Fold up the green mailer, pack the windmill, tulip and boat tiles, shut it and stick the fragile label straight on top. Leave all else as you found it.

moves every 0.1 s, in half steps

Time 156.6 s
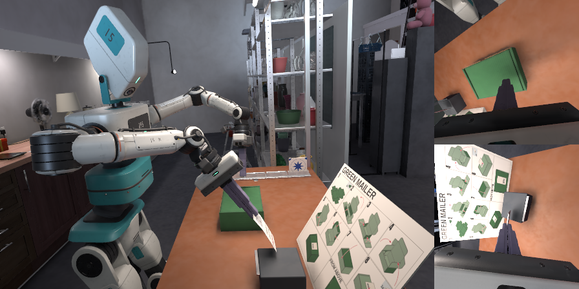C513 R522595425558581495419558507000e424530381 L524606531495595470527530591000e479522604

R497502603e566474533 L518494517494468506500
R497502603499500497500e568474539 L515494515494472506500
R497504603e571478545 L511496513497480505500
R496504605501500498500e574480553 L506498506499490502500
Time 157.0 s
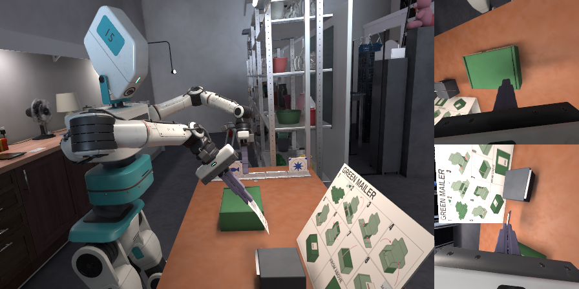C513 R522595445559580494420560507000e439525389 L527605534496594466510534594000e477522607

R497504603502500496500
R497504603
R497502603499500497500 L500500500
R497502603499500497500e566490581
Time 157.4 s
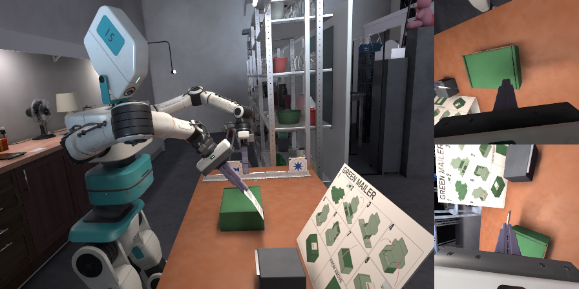C513 R521596471561579494421562507000e455523404 L527605534497594466509534594000e477522607

R497502603e559490586
R497504603501498498500e552496589
R497504603502500496500e548500593
R497502603500500496500
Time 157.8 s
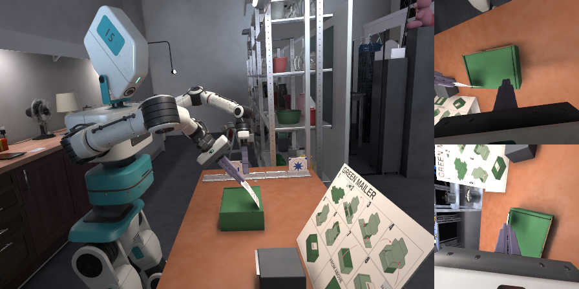C513 R520597494563578494423563508000e467521424 L527605534497594466509534594000e477522607

R496502600
R498502580
R499500556501500498500
R498502529
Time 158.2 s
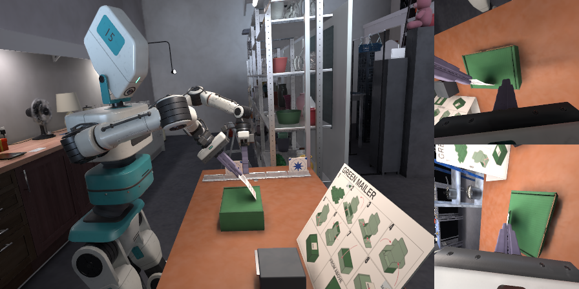C513 R520597509563577493423564507000e472523441 L527605534497594466509534594000e477522607

R500500509
hold
hold
hold
hold
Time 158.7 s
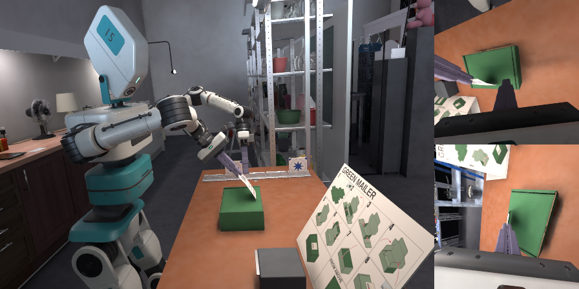C513 R520597510564577494424564507000e473523442 L527605534497594466509534594000e477522607

R494510499500500496500 L502502496
R487522500498500490500 L503506490
R477532501499500486500 L504512484
R471536503499500486500e506514528 L505516478
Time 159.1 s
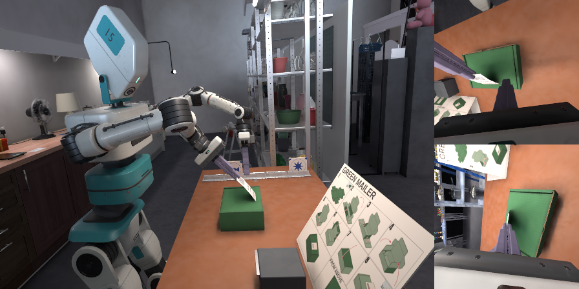C513 R518600510568573493427568507000e473525444 L527606532497594466509534594000e478523606

R471538503498500487500 L506516476
R473538504499500488500 L508516477
R477540501499500488500 L508516477
R481540501499500488500 L506516476
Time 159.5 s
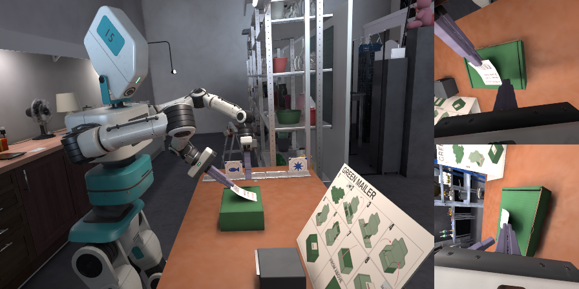C513 R511610510575565493435576506000e475530450 L529610527497594466509534594000e481525601

R487534502499500488500 L506514476
R490530502498500490500 L506516476
R495522502498500492500 L505512482
R497514501499500493500 L504508488
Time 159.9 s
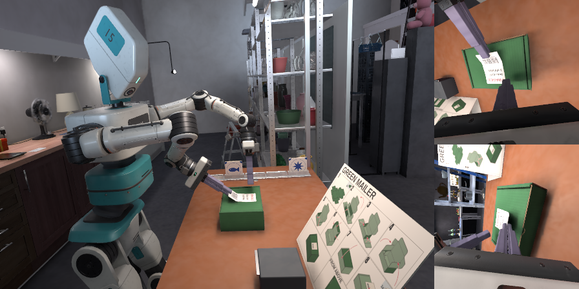C513 R509616511580559492441581506000e476536456 L530613522497594466509534594000e483527597

R498508499
hold
L500500500
hold
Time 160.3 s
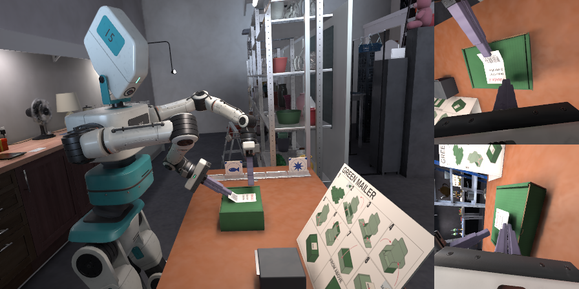C513 R508617511581557492443582506000e476538457 L531614521497594466509534594000e483528596

L499500497e500494496
L499504486e503494486
L497508471
L493514453
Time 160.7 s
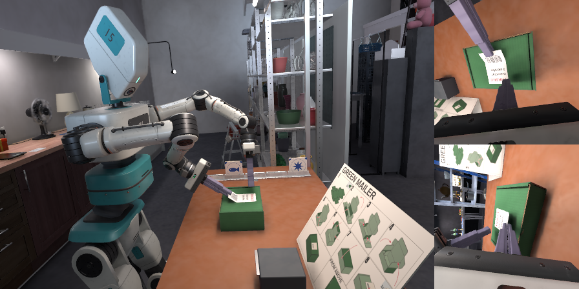C513 R508617511581558492443582506000e476538457 L530614518497594466509534594000e484527593

L493516442
L493520444
L496522457
L497526476
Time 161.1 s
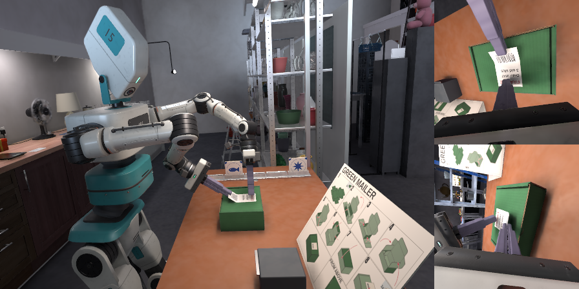C513 R508617511581558492443582506000e476538457 L529619507497594467509534594000e486530584

R500500500500500500514 L499524493
R500496500 L500516500
R500492500
hold
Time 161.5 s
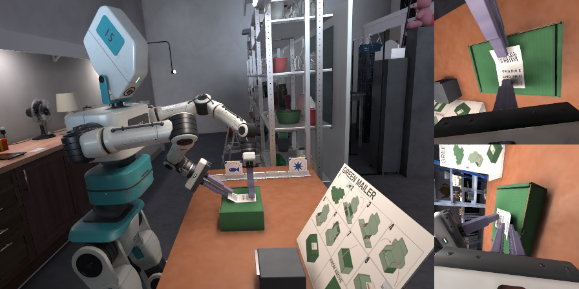C513 R509617511581558492443582506012e476537456 L529621506497594466509534594000e487531584

R493496501
R477492501
R462486498e498490512 L499510502e502500496
R463462476 L495496502e498486499
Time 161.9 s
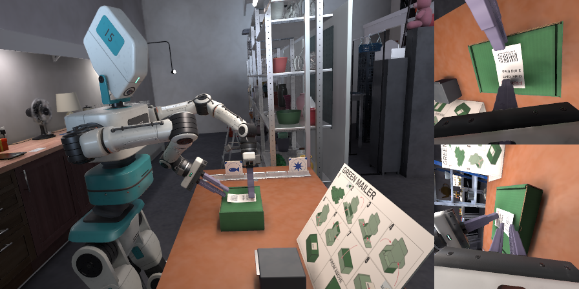C513 R504614511581558493443582506014e476536457 L529620506497594466509534594000e487531584

R470434450498502499526 L487482502
R476420435 L469482504
R479418432500500500500 L454490505
R486434445 L460506506
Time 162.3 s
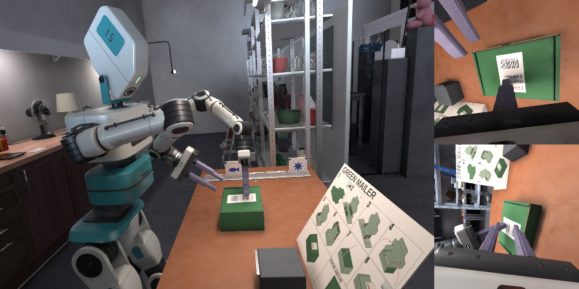C513 R498598498582557493443582506040e473524444 L523618506497594466509534594000e485526587

R491454461 L476516503
R497476480 L490522502
R499492493 L496522500
L500514500
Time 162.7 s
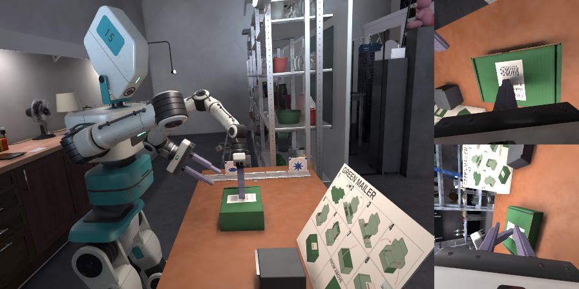C513 R496592493581557493443582506040e471520437 L519621507497594466509534594000e485527588

L498510499
L496496500
L488480501
L469480504e491474513
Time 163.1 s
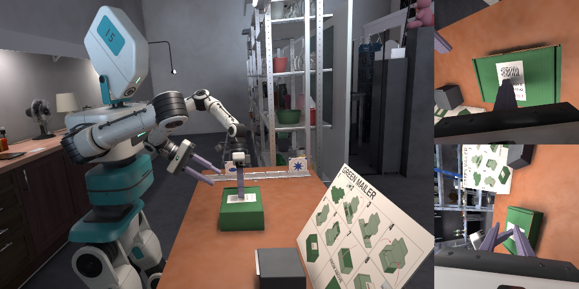C513 R497592493581558492443582506040e471520437 L518619507497594466509534594000e485526589

L452490504e489468512
L459508505
L476516503
L490522502
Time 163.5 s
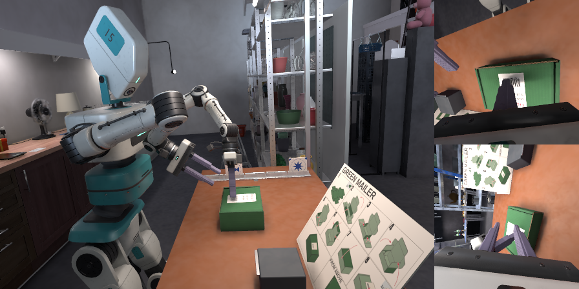C513 R497592493582557492443582506040e471520437 L511619508497594466509534594000e483522591

L497522501
L500514500
L500512500
L500502500
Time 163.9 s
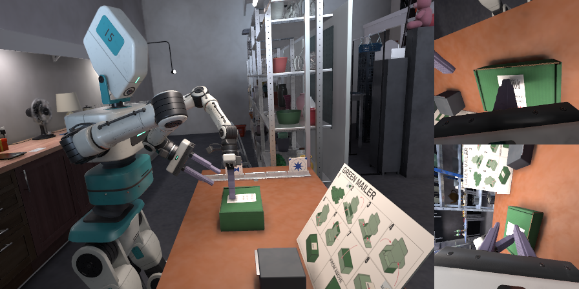C513 R496592493582557492443582506040e471520437 L510621508497594466509534594000e483523591

L499488502501500503540
L501466512
L504446527
L506442553e474472552
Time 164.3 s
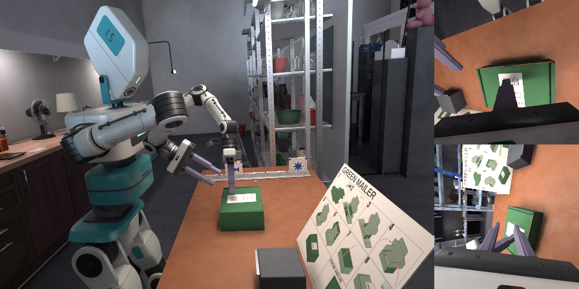C513 R497592493582557492443582506040e471520437 L510614511497594466509534594008e481520595

L507446576e466474568
L510448587e460482574
L508450586e461490570
L506460569e467494553
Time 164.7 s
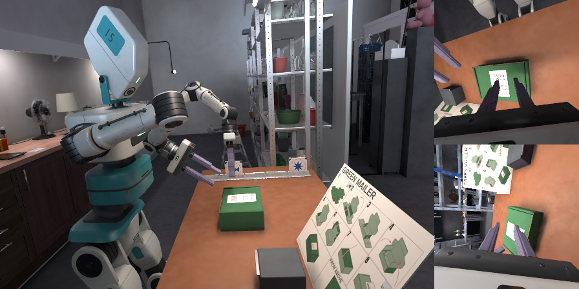C513 R497592493581557492443582506040e471520437 L512604526497594466509534594040e473516610

L504472548e475494534
L502486526
hold
hold
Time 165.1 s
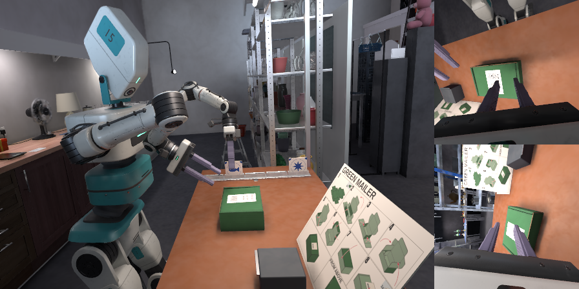C513 R497592493582557492443582506040e471520437 L512599535496594466509534594040e470515615

hold
hold
hold
hold
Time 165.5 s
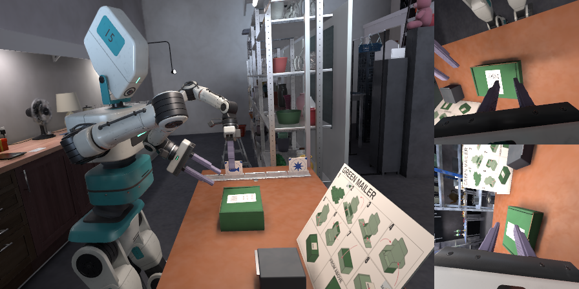C513 R497592493582557492443582506040e471520437 L512599535496594466509534594040e470515615

hold
hold
hold
hold
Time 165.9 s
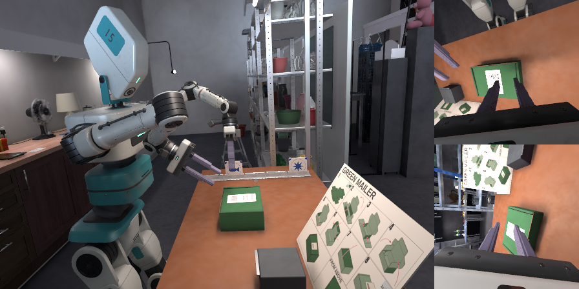C513 R497592493582557492443582506040e471520437 L512599535496594466509534594040e470515615

done
